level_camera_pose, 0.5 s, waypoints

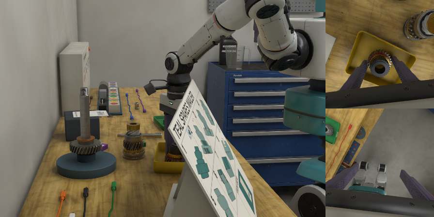R 408 112 1628, 0 100 0, 84 0 54, 128. L 45 400 1130, 0 100 1, -51 0 86, 77. Base. Camera 426, 0 23 97, 100 -1 0
R602528657500600500584500554128 L511600532500600501449500586077 B500500500

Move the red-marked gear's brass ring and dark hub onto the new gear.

L512598533500600501449499586080
